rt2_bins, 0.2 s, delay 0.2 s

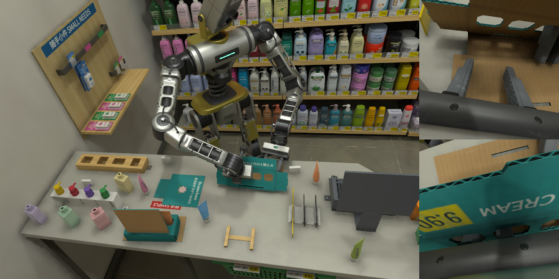R 450 -179 19, -32 30 -90, 68 74 0, 16. L 498 -73 17, 52 -72 -46, -81 -59 0, 46. Base. Camera 1183 -550 1027, -69 25 -68, 47 87 -15

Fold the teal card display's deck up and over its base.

0 125 130 122 130 129 127 227 128 128 128 128 128 128 148 128 128 128
